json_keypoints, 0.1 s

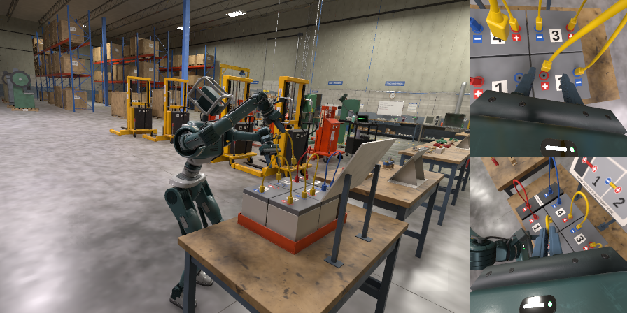R 546 -134 526, 50 48 -72, 69 -73 0, 6. L 519 -92 327, 49 -41 -77, -66 -75 -2, 50. Base. Camera 813 -1450 665, -35 91 -22, 92 38 7
{"right": {"points": [486.0, -191.5, 612.6, 537.6, -124.7, 526.3, 555.3, -143.4, 526.3]}, "left": {"points": [460.0, -42.8, 419.9, 495.6, -118.2, 326.7, 541.8, -65.4, 328.0]}, "base": [0.0, 0.0, 0.000]}

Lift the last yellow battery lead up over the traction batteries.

{"right": {"points": [485.6, -191.8, 612.8, 539.2, -127.0, 526.6, 553.1, -141.7, 526.6]}, "left": {"points": [459.9, -42.6, 419.8, 495.5, -118.1, 326.7, 541.7, -65.3, 328.0]}, "base": [0.0, 0.1, 0.000]}
